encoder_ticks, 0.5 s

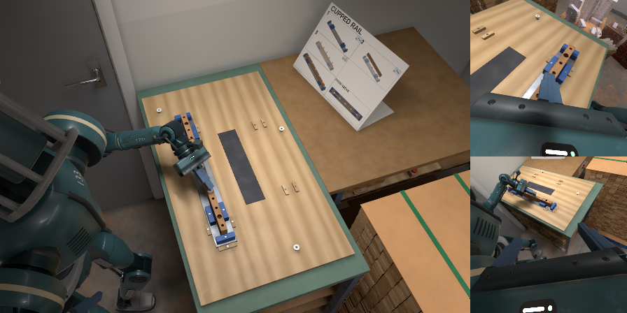R joints 19 67 38 136 -54 92 -3, 275 -239 380, 35 71 -61, 89 -45 0, 110. L joints -12 30 14 128 -113 71 -34, 407 237 96, 58 -58 -57, -71 -71 0, 0. Torso joints 459. Base. Camera 510 -458 1248, -2 58 -82, 100 3 0
2264,2811,2478,3594,1437,3097,2016,110,1912,2394,2213,3504,768,2852,1666,0,459,0,0,2048

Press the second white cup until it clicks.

2265,2814,2473,3593,1436,3094,2015,110,1897,2382,2202,3480,763,2829,1633,0,459,0,0,2048
